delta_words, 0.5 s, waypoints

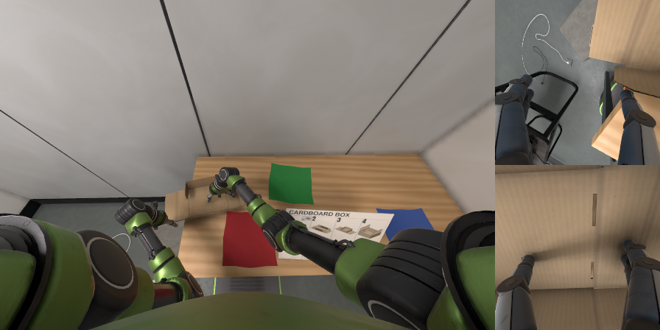R -152 891 381, 1 100 0, 96 -1 27, 126, tips 0 -75 145, 12 74 147, -12 74 147. L -432 837 201, -30 95 -8, 92 31 23, 126, tips 0 75 146, 12 -74 147, -12 -74 146. Base. Camera 907, 0 83 56, 100 0 0

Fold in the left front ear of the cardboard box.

R right 3 down 14 near 4 tipnear 1 close 10t500504501i500495501m500493502 L left 4 down 3 away 15 tipnear 1 tipleft 1t500500500i500500500m500500500 B500500500
